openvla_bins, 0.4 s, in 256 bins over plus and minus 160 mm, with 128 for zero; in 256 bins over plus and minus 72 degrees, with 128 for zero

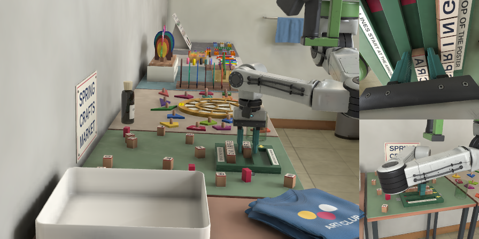R 204 87 1666, -3 97 24, -100 -4 3, 35. Base. Camera 508, 3 -97 -24

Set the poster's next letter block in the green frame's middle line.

128 110 125 128 128 128 94 128 128 128
